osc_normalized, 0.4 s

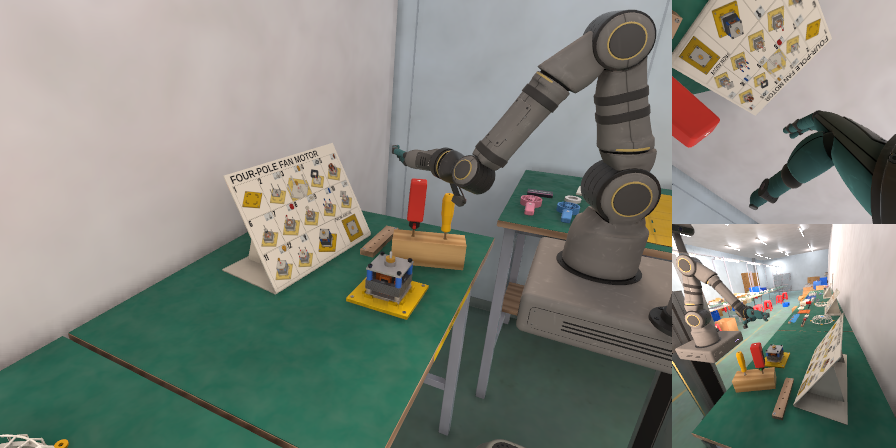R 469 -60 311, 33 -94 -2, 94 33 5, 81, tips 12 -11 103, 18 87 105, 3 89 105. Base. Camera 139 938 577, 44 -80 -40, -87 -49 1

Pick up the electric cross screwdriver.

[-0.014, -0.022, -0.003, -0.028, 0.029, -0.030, -1.00, 0.000, 0.000, 0.000, 0.000, 0.000, 0.000, 0.000, 0.000, 0.000, 0.000, 0.000, 0.000]
